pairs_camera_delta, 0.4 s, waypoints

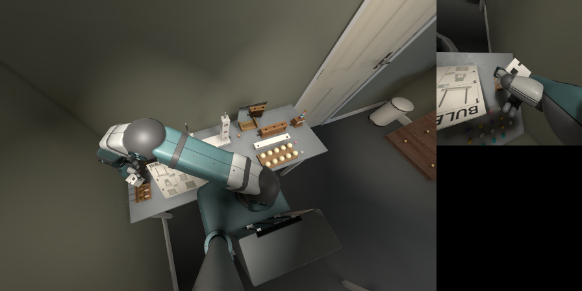R -441 117 800, 20 -10 98, -50 84 18, 0, tips 81 72 74, 20 41 113, 5 40 110. Base. Head -18 62. Camera 1028, 0 -47 -88

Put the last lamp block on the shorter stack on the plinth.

position x=+18 y=-25 z=-8 rotation rx=-2.0 ry=+8.2 rz=+15.6 grip=+1 thumb thumb_x=-26 thumb_y=+13 thumb_z=-3 index index_x=+0 index_y=-1 index_z=+0 middle middle_x=+0 middle_y=+0 middle_z=+0 | base forward=+0 left=+0 turn_left=+0.0
